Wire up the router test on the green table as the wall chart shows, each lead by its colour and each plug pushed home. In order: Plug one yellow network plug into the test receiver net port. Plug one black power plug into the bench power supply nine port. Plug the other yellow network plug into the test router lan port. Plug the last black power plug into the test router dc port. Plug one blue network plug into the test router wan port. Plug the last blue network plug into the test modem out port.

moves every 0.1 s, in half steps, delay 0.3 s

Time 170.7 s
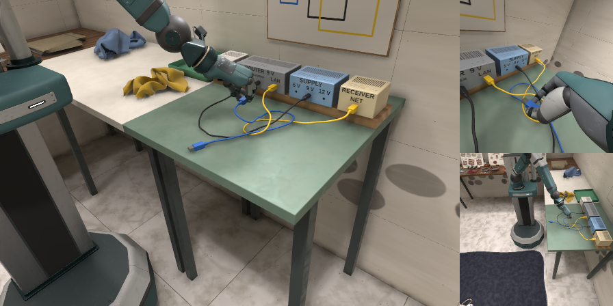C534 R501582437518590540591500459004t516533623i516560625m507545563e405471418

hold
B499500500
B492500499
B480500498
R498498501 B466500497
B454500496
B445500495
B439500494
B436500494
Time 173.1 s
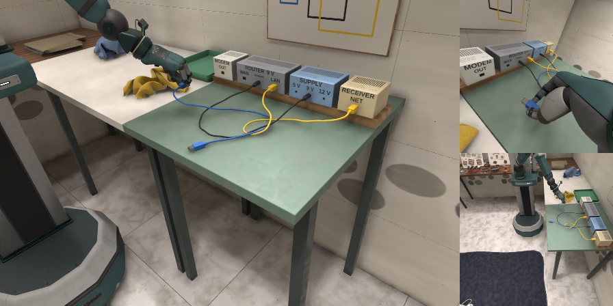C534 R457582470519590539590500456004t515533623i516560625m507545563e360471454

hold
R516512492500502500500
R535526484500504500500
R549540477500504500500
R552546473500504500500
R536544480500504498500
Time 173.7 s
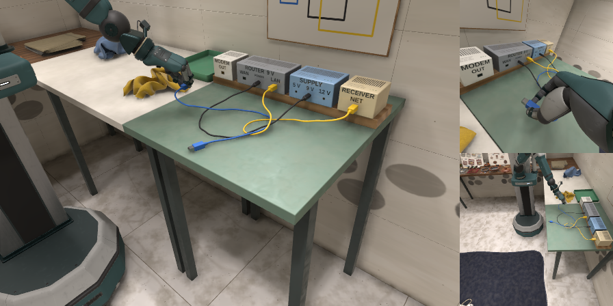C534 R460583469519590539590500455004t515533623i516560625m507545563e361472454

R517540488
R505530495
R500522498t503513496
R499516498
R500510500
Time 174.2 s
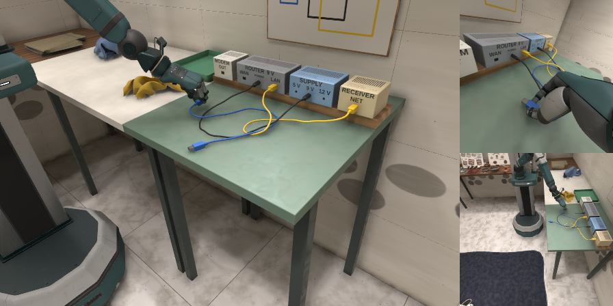C534 R469594465521590539588500453004t515533623i516560625m507545563e371483453

R500504500
hold
hold
hold
hold
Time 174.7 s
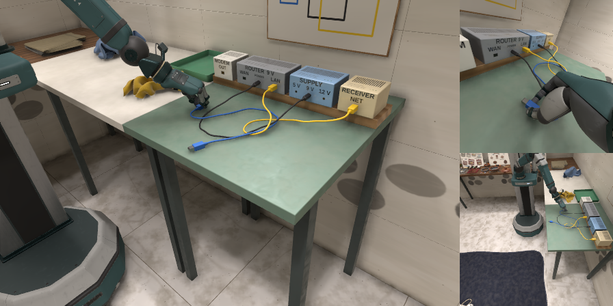C534 R469597465521590539588500453004t515533623i516560625m507545563e372486453

hold
R499502498510510494500t503511497i502488496
R497504497519520488500t503510498i502490497
R493506496529528480500t502509498
R493508496537530474500t502508498i501491497
R493512496541530467500
R492514498541526465500t502507498i501492497
R492510498537520466500
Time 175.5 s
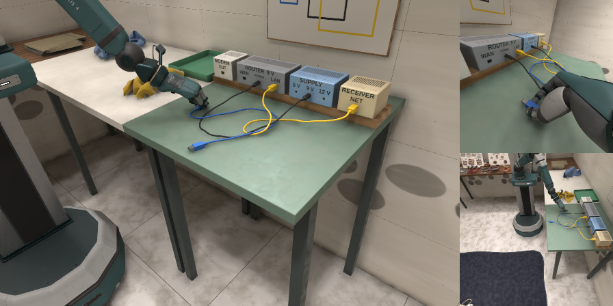C534 R469598464530584545584500445004t516533624i516560625m507545563e373486452

R494508499529514472500i501493498
R497506497519508480500t500507498
R498504500511504488500
R500502500506502493500
hold
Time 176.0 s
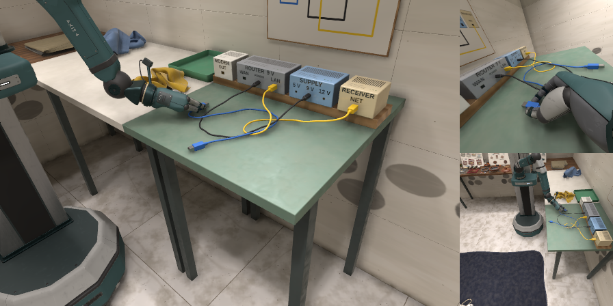C534 R468599464563551559568500427004t517533624i516560625m507545563e377495452

hold
hold
hold
hold
hold
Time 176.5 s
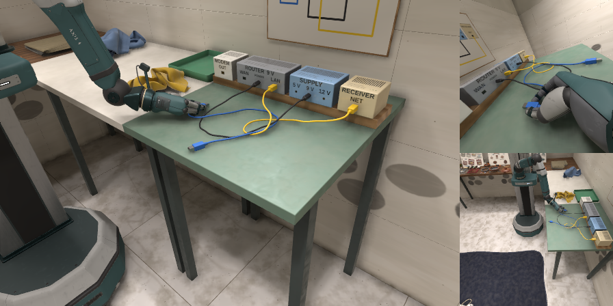C534 R468599464567544560567500425004t517533624i516560625m507545563e379497452

R500502500
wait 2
R486492505t500508498i502491497
R469484511500498502500t500511497i502488496
R453474517498496501500
R447466522498494501500t501512496i502487495
R467460527497494505500i502487496
R499458529494492507500
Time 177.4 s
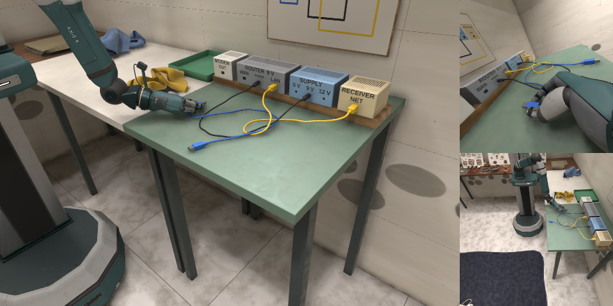C534 R465598465566544560567500426004t516533624i516559625m507545563e378495453

R545464525494494507500
R582472520494496507500
R597476515492496508500
R598480513492496508500
R586488517495496505500
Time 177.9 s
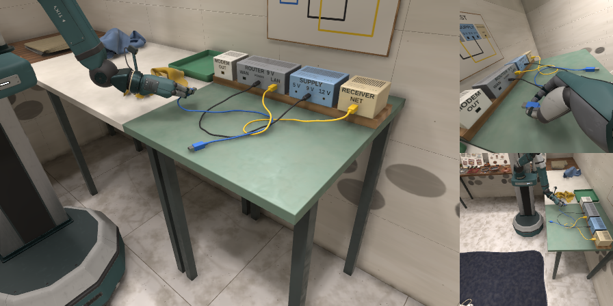C534 R460589471562549562571500429004t516534624i516559625m507545563e372485455

R575498520497496503500
R562508523498496501500
R554514525
R542516523500498500500
R533514518500498500500
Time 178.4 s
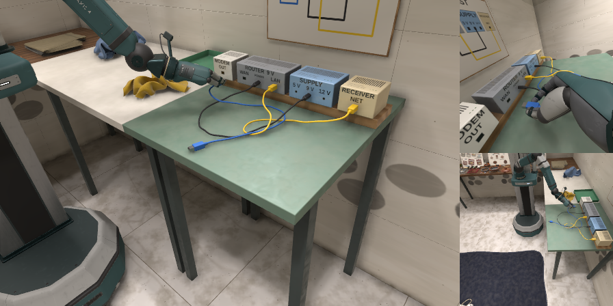C534 R485585477556556561574501432004t516534624i516559625m507545563e375491457

R522508510
R513504505
hold
hold
hold
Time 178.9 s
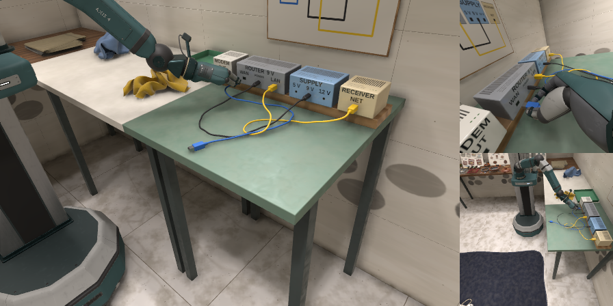C534 R495588482554557562575501434004t516534624i516559625m507545563e380501459

hold
hold
R500500500
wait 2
R507498506500500502500
R512496511500498502500
R513496513500498502500
R510498511502500500500
